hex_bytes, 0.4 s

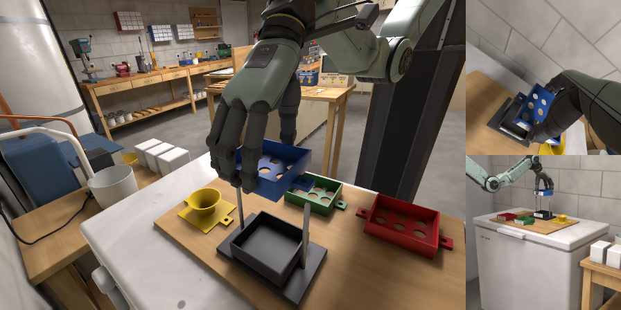R 38 162 284, 0 100 0, -65 0 -76, 99, tips 19 -2 149, 27 117 151, 5 117 150, -16 116 145. Camera 373, -5 46 88, 100 10 0

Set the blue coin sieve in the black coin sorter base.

86B85788E8058107E5443800800800800800800800800800800800800
